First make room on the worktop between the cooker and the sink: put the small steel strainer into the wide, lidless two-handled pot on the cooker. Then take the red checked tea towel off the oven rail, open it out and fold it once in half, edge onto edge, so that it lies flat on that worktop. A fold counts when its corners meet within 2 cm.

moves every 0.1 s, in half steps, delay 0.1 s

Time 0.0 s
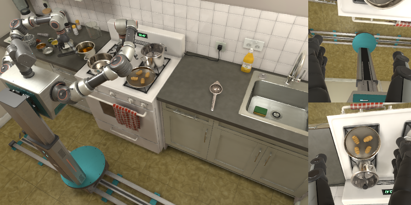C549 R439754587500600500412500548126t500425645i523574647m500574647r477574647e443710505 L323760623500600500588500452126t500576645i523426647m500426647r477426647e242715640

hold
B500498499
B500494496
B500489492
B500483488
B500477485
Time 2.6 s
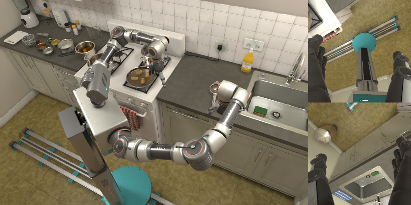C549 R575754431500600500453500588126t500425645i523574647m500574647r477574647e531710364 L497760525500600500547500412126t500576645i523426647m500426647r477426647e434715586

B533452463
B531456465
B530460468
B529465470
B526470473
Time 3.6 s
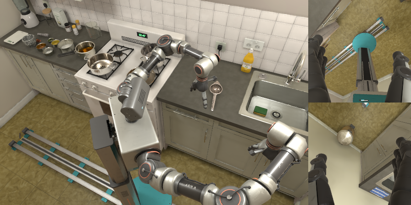C549 R610755374500600500472500596126t500425645i523574647m500574647r477574647e554710315 L554761482500600500528500404126t500576645i523426647m500426647r477426647e508715552

B504495496
hold
hold
R496498503 L496500503
R500510500e500510500 L500510500e500510500
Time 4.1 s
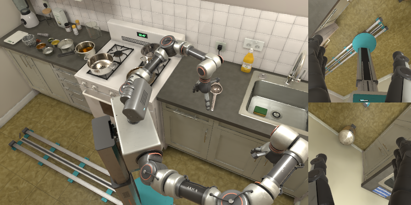C549 R611754371500600500473500596126t500425645i523574647m500574647r477574647e555710311 L556760480500600500526500404126t500576645i523426647m500426647r477426647e513715550

R504526497e500524500 L504526497e500524500
R504542497e500538500 L504540497e500538500
R502550500e500546498 L500550500e500546500
R498552500e499548496 L498552500e502550502
R496544501e500544498 L498544500e502544500
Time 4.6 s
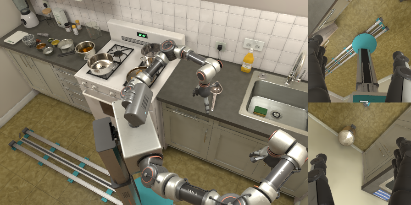C549 R612764371500600500474500596126t500425645i523574647m500574647r477574647e555717311 L556770480500600500526500404126t500576645i523426647m500426647r477426647e513723550

R498540500e500542500 L500540500e500540500
R500540500e500542500 L500540500e500540500
R502538500e500538500 L500538500e500538500
R500526500e498532502 L500526500e500532498
R500510500e498518502 L500510500
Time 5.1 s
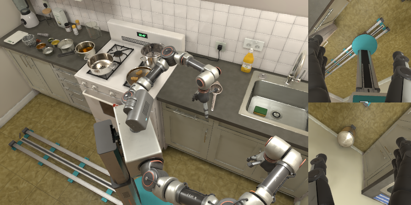C549 R611775371500600500474500596126t500425645i523574647m500574647r477574647e555729311 L556781480500600500526500404126t500576645i523426647m500426647r477426647e513735550

hold
hold
hold
hold
L509502515502494500500t500497500i500503500m500503500r500503500
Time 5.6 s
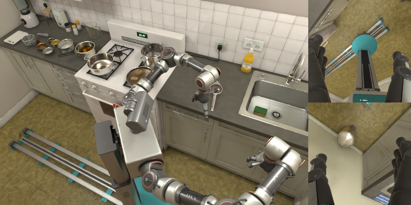C549 R611776371500600500473500596126t500425645i523574647m500574647r477574647e555731311 L556782480500600500526500404126t500576645i523426647m500426647r477426647e513737550

L516502534502488498500t500495500i500505500m500505500r500505500
L528500556502482498500t500495500i500505500m500505500r500505500
L538500577503476495500t500498500i500499500m500499500r500499500
L547504591505470495500t500495502i500502501m500502501r500502501
L552506600507466493500t500499500i500502500m500502500r500502500
